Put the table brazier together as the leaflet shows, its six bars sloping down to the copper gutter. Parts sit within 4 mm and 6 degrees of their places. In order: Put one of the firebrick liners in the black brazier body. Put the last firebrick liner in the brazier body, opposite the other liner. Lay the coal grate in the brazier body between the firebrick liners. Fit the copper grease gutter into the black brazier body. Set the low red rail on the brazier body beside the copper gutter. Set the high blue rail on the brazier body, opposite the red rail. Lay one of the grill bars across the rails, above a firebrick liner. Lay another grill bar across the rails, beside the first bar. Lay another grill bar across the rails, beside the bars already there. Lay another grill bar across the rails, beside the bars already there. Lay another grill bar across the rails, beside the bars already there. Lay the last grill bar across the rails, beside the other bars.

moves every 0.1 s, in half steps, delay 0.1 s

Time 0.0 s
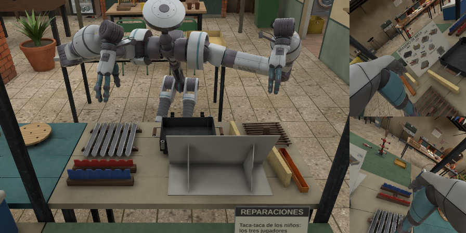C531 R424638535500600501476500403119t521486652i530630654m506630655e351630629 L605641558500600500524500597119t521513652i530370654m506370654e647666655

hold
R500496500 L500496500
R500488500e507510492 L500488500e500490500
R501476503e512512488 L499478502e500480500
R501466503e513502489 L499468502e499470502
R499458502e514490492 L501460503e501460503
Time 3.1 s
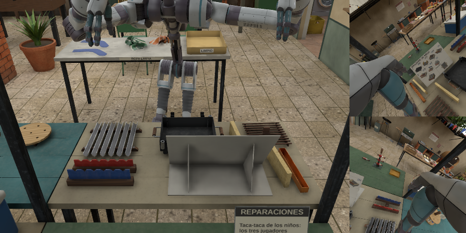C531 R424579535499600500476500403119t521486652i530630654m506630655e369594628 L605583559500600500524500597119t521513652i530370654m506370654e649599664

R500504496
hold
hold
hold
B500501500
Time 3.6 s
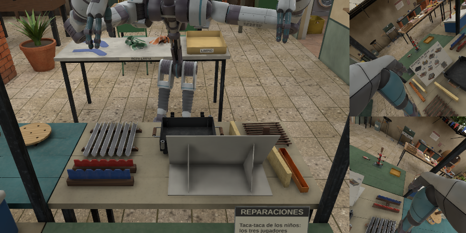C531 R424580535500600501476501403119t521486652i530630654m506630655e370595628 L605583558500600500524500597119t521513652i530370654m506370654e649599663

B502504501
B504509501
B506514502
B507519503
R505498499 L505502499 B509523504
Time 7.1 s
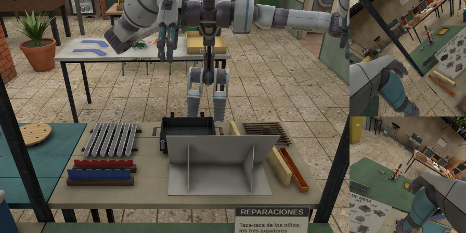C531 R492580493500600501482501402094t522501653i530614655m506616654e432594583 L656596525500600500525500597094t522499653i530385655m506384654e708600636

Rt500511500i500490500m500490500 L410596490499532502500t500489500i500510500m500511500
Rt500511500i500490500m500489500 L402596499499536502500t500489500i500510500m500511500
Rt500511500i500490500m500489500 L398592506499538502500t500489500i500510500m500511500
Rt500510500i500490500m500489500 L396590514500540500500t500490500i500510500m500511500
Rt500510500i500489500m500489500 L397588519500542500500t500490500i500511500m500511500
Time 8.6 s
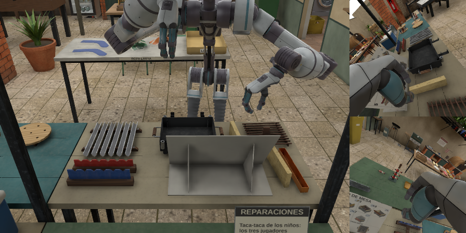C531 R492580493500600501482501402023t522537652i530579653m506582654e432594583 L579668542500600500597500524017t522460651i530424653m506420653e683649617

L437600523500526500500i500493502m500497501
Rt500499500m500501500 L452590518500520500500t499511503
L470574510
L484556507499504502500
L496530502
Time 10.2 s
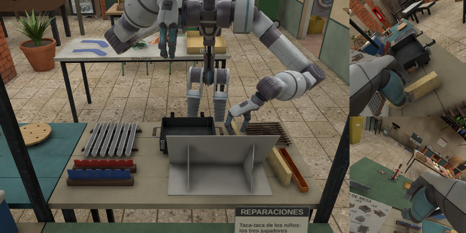C531 R492580493500600501482501402030t521533653i530583655m506583654e432594583 L569698546499600499599501511029t521467653i530417655m506417654e675663621

L500512500
hold
hold
Lt500497500i500503500m500501500
Lt500494500i500506500m500504500
Lt500494500i500506500
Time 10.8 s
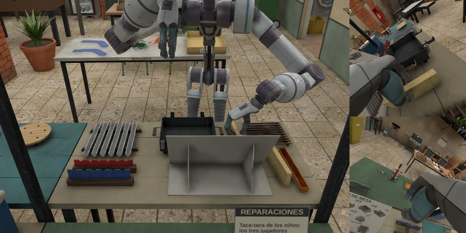C531 R492580493500600501482501402030t521533653i530583655m506583654e432594583 L569700546499600499599501511027t522466653i530419655m506418654e675663621

Lt500495500i500506500m500504500
Lt500498500i500506500m500504501
Lt500500499i500502499m500504500
Li500501499m500505500
Lm500506499
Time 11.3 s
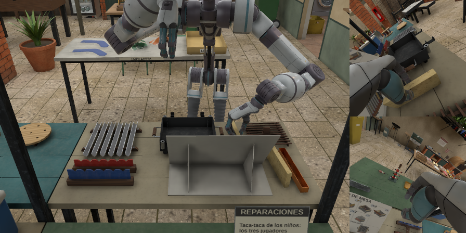C531 R492580493500600501482501402030t521533653i530583655m506583654e432594583 L568700546499600499599501511018t522463653i530424655m506424655e675663621

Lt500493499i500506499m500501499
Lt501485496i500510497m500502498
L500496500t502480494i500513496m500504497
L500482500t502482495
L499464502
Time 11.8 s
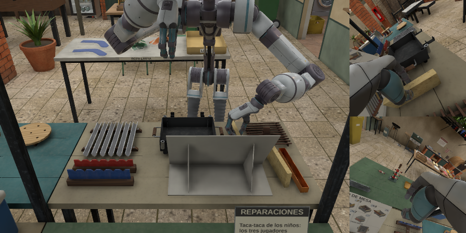C531 R492580493500600501482501402030t521533653i530583655m506583654e432594583 L569700546499600500599501511015t522461653i530426655m506425654e675663621

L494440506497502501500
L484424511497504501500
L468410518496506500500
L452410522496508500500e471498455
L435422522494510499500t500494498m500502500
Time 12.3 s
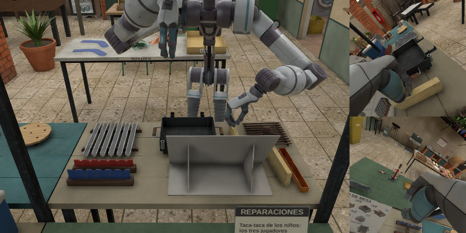C531 R492580493500600501482501402030t521533653i530583655m506583654e432594583 L564682549499600497600501507000t523449650i530434652m506429652e674660614

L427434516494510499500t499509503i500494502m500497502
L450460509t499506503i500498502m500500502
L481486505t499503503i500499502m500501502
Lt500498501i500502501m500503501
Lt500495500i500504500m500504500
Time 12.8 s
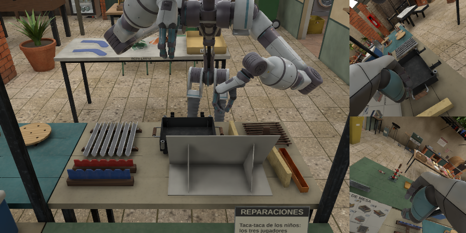C531 R492580493500600501482501402030t521533653i530583655m506583654e432595583 L552671551500600493600500502003t521454653i530432654m506430654e666661605

R502500501 L503498499500500500500t500503500i500496500m500497500
R498502499 L504492498t500508500i500491500m500493500
L508492495t500511500i500488500m500489500
L514512492t500511500i500488500m500489500
L525536490503498499500t500508500
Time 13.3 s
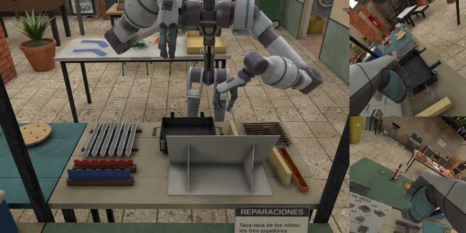C531 R492580493500600501482501402030t521533653i530583655m506583654e432595583 L553670551500600493600500502017t521461653i530423654m506423654e667660606

L540554484507498500500
L548564482507498500500
L550570483507498500500
L541566490504498500500
L526556495503498499500
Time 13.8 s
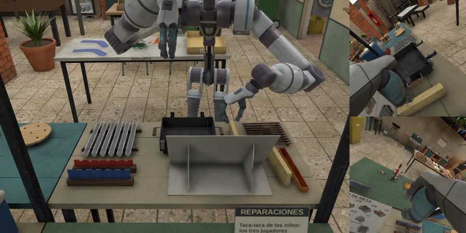C531 R492580493500600501482501402030t521533653i530583655m506583654e432595583 L564685547500600499600500504029t521467653i530417654m506417654e674661615

L512544500
L503524499
L500508500500500500500
hold
hold
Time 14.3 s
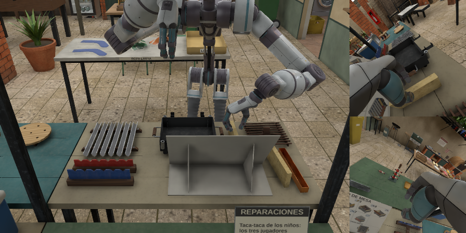C531 R492580493500600501482501402030t521533653i530583655m506583654e432595583 L567693547500600500600500504029t521467653i530417654m506417654e674662617

L497510501
L497522501
L497530501
L498530499
L498526499
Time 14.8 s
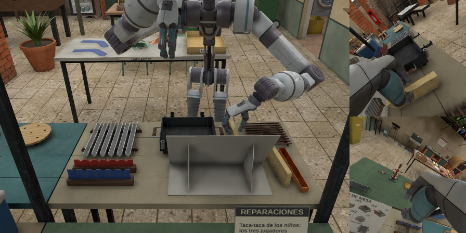C531 R492580493500600501482501402030t521533653i530583655m506583654e432595583 L566698547500600500600500504029t521467653i530417654m506417654e673663618

L500520500
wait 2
L500500500
hold
Lt500497500i500501500m500502500
Lt500494500i500505500m500505500
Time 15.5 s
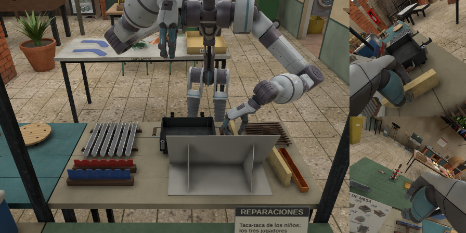C531 R492580493500600501482501402030t521533653i530583655m506583654e432595583 L566701547500600500600500504029t521467653i530417654m506417654e673664619

hold
Lt500495500i500505500m500505500
Lt500501500i500505500m500505500
Li500505500m500505500
Li500505500m500505500
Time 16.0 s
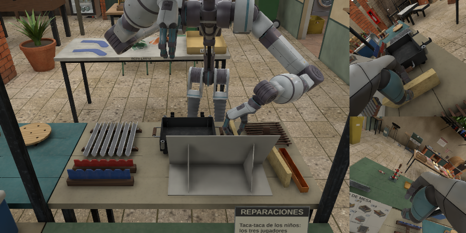C531 R492580493500600501482501402030t521533653i530583655m506583654e432595583 L566701547500600500600500504018t521463654i530424655m506424655e673664619

Lt501492498i500503499m500501499
Lt502479495i500508497m500503498
Lt503469490i499515494m500507496
Lt503470489i499518493m501509496
Lt503470489i499520492m501511495
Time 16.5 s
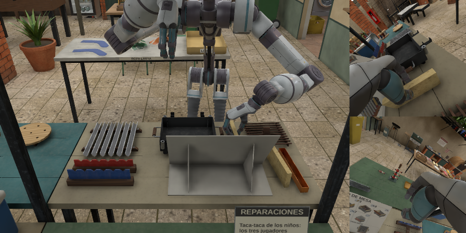C531 R492580493500600501482501402030t521533653i530583655m506583654e432595583 L566701547500600500600500504014t521460653i529426655m506425654e673664619

hold
hold
L498482499
L497460501
L495434501499502502500
L488416504497502501500
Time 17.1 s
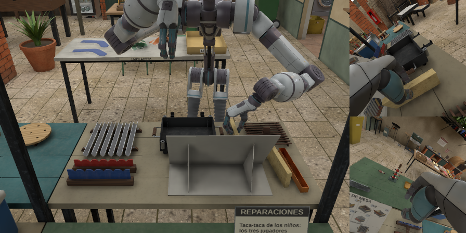C531 R492580493500600501482501402030t521533653i530583655m506583654e432595583 L566694547500600500600500504014t521460653i529426655m506425654e674662617

L476402509496502500500
L462402512496502500500
L447416514495504501500
L437434515495504501500
L424450513496504500500
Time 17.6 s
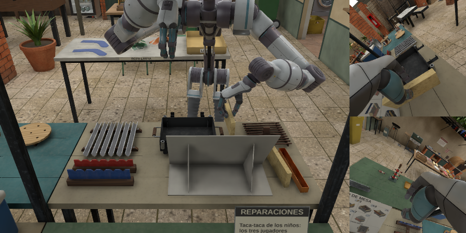C531 R492580493500600501482501402030t521533653i530583655m506583654e432595583 L555673550499600495600501501014t521460653i529426655m506425654e668660606

L419464509496504500500
L427480505e435522461
L442496502497502501500e449522476
L462510500
L478518501
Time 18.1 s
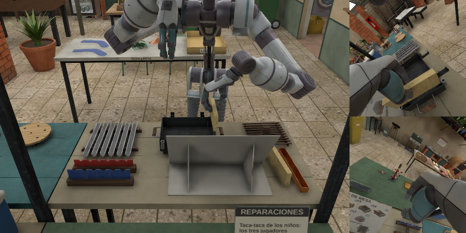C531 R492580493500600501482501402030t521533653i530583655m506583654e432594583 L538669551500600492600500499014t521460653i529426655m506425654e653664596

L493514500
hold
hold
L499496502
hold
hold
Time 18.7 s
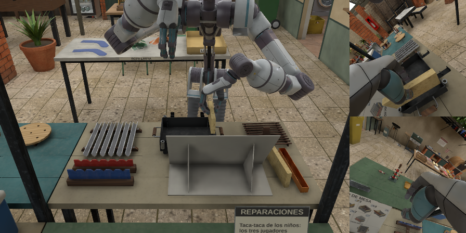C531 R492580493500600501482501402030t521533653i530583655m506583654e432595583 L537672551500600492600500499014t521460653i529426655m506425654e653665597

hold
L502500501
L502504501
L503506499
L504504500
L504506500499498502500
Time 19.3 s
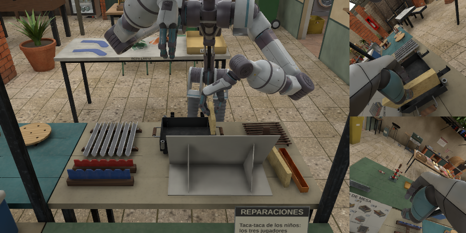C531 R492580493500600501482501402030t521533653i530583655m506583654e432595583 L538673550499600492600500499014t521460653i529426655m506425654e653666598

L503506502
L502508501
L500506500
L500506500500502500500
L502504501498504499500
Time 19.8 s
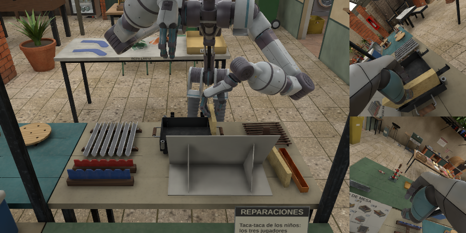C531 R492580493500600501482501402030t521533653i530583655m506583654e432595583 L538676550499600492600501499014t521460653i529426655m506425654e654667600

L503502502498504499500
L505502503500504500500
L502502504
L501504503
L500504504
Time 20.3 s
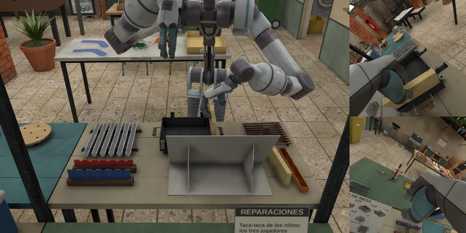C531 R492580493500600501482501402030t521533653i530583655m506583654e432595583 L539678551499600491600501496014t521460653i529426655m506425654e655667601

L501506503
L501506503
L501506503
L502504501500498500500
L501504498500496500500
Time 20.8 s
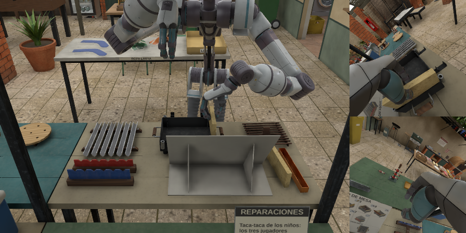C531 R492580493500600501482501402030t521533653i530583655m506583654e432595583 L539680551499600492600501497014t521460653i529426655m506425654e656667602

L502504497501496498500
L502502497503496499500
L501500498
L501502498502498501500
L499504497503498499500
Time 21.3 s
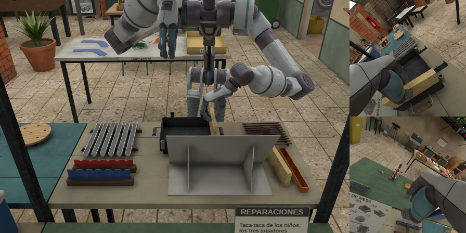C531 R492580493500600501482501402030t521533653i530583655m506583654e432595583 L539682551499600493600501500014t521460653i529426655m506425654e656668603

L499506497
L499508497503500499500
L498508499504502500500
L497508498504502500500
L498506496504500500500
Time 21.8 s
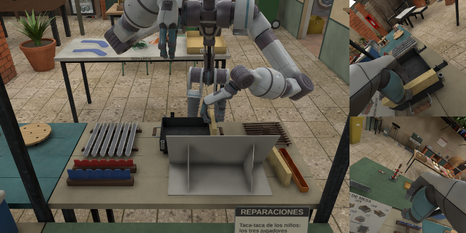C531 R492580493500600501482501402030t521533653i530583655m506583654e432595583 L539685550499600497600501499014t521460653i529426655m506425654e655669602

L499506497504500500500
L501506498
L501508498503500499500
L499508497
L498508499
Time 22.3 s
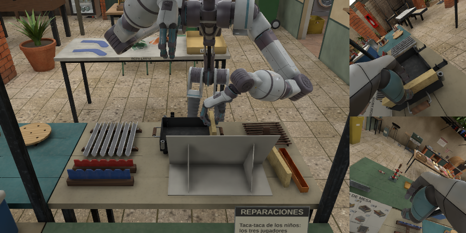C531 R492580493500600501482501402030t521533653i530583655m506583654e432595583 L539688549499600500600501500014t521460653i529426655m506425654e654669603

L500508500
L502508501
L502508501
L499508502
L499508502
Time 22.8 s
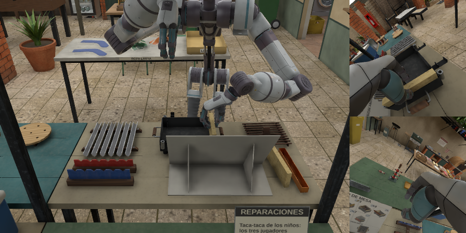C531 R492580493500600501482501402030t521533653i530583655m506583654e432595583 L539691549499600500600501500014t521460653i529426655m506425654e654670604

L499506502
L500506500
L500502500
hold
Lt502471489
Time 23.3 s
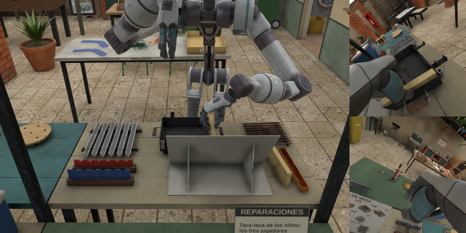C531 R492580493500600501482501402030t521533653i530583655m506583654e432595583 L538693549499600500600501500014t521460653i529426655m506425654e654671604

hold
L500500500t502476492i500516494m500509497
Lt501491498i500506498m500503499
Lt501500500i500499500m501500500
Lt500501500m500499500
hold
Lt500500499i500499500m500499500
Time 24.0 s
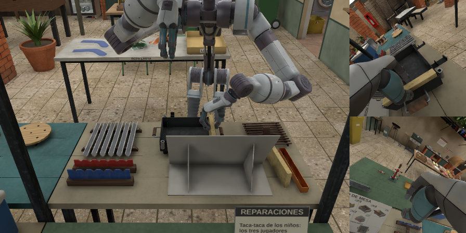C531 R492580493500600501482501402030t521533653i530583655m506583654e432595583 L538693549499600500600501500018t521463654i529424655m506424655e654671604

Lt500502500i500497500m500497500
Lt500505500i500493500m500494500
Lt500506500m500494500
Lt501503500
Li501499500
hold
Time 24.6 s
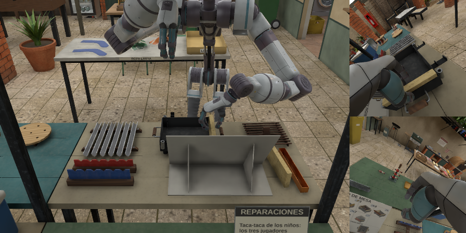C531 R492580493500600501482501402030t521533653i530583655m506583654e432595583 L538693549499600500600501500030t521468653i530417655m506417655e654671604

L500498500t500499500
L502480501
R502500501 L503458502
R510500503 L517438503
R519504507e497490501 L534428509
R536522515e487482506 L562420514
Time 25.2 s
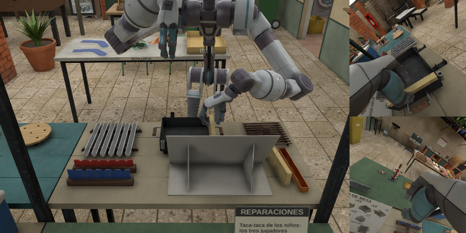C531 R493580494500600501482501402030t521533653i530583655m506583654e432594583 L541683550499600500600501500030t522467653i530417655m506417655e657667602

R550542521e482482510 L585416521
R569568525500498500500e492510505 L603418523
R579584527500492500500e507540497 L613424522
R588602528501478498500e515564495 L618430518
R590604525501466498500e513568498 L619428512503500499500
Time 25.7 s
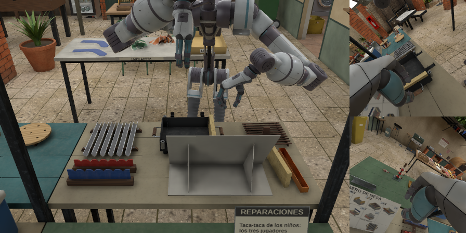C531 R509596500499600501486501401030t521533653i530583655m506583654e431599583 L565662556499600499600501500030t521467653i530417655m506417655e678651611

R591602523501454498500 L614420513
R593604524500448500500 L607416516
R598600520501444498500 L597410517
R601600515501442498500 L587412518e551426543
R603598508499438497500 L575426515
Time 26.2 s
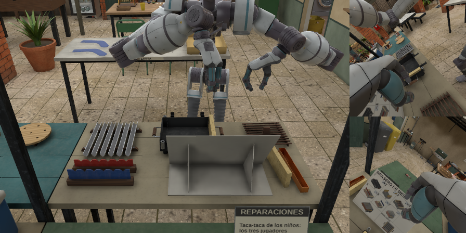C531 R534623506499600501530501405030t521533653i530583655m506583654e437617583 L592640560499600499600501499030t521467653i530417655m506417655e697630624

R607598504499436497500 L560444513
R606596499499436497500e556546489 L543470510
R608594495499436497500 L529490506
R608590491499434497500 L515500502
R611594488499436497500
